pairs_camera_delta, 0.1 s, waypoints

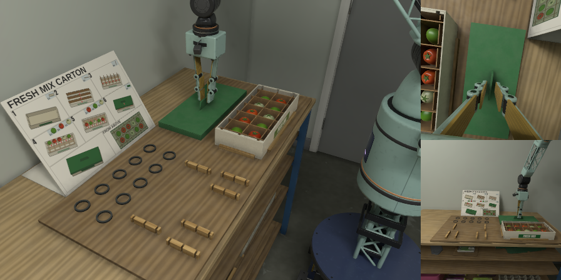R -17 -173 1309, -1 82 57, -87 -28 40, 26. Base. Camera 695, 1 -82 -58

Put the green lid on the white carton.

position x=+0 y=+8 z=+6 rotation rx=+0.4 ry=+0.0 rz=+0.1 | base forward=+0 left=+0 turn_left=+0.0
